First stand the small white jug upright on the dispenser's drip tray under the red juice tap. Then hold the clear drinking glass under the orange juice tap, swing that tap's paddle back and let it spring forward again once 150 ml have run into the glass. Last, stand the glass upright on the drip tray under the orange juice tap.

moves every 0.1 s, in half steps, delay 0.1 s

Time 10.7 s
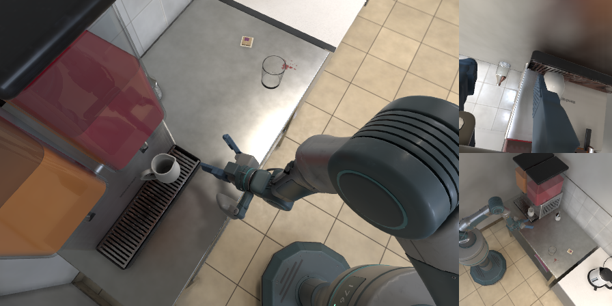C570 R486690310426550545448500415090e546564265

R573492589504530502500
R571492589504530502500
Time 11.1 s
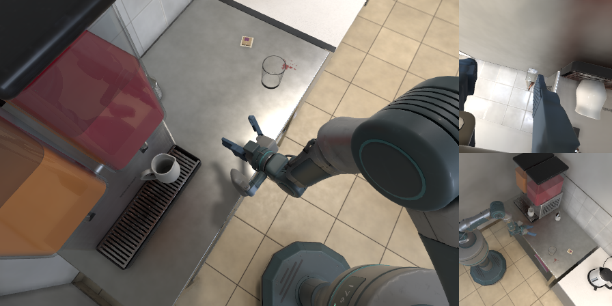C570 R499689327435548559433500426090e552565270

R573490587504532502500
R573490587504532502500
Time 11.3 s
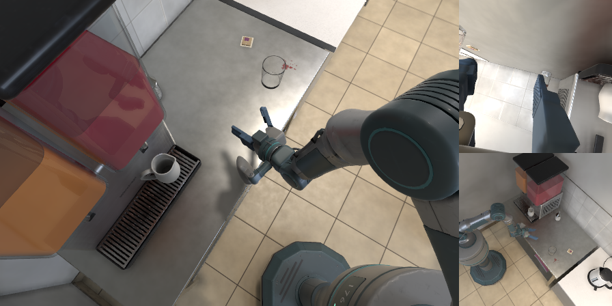C570 R507689336442547567425500434090e555566272

R573492587504532502500
R573492587504532502500
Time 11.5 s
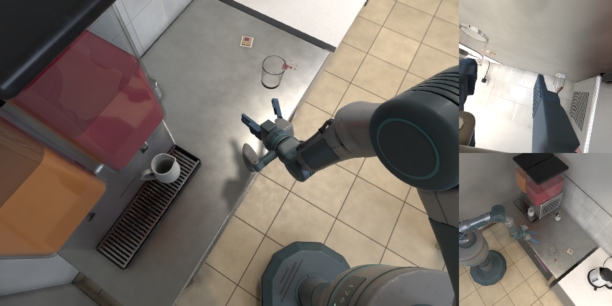C570 R514688346449545573418500443090e558566275

R573492585504532502500
R569490582504530502500
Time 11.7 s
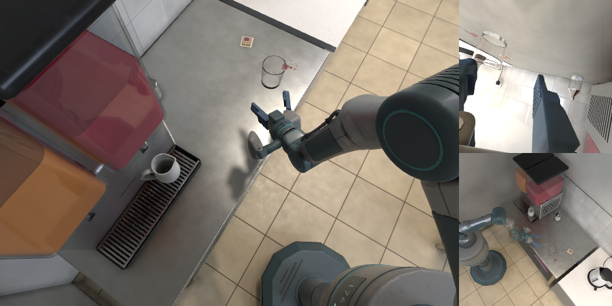C570 R524688357460544580411500455090e562568278

R563490574504528502500
R549492557504522502500
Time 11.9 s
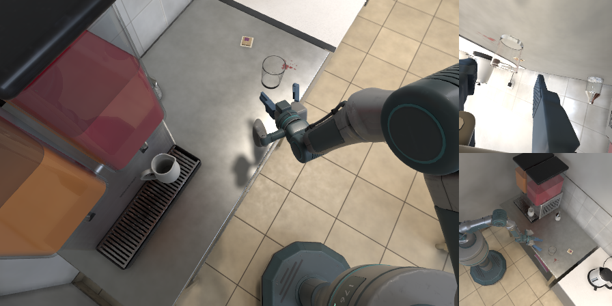C570 R530687364466543584407500462090e564569279

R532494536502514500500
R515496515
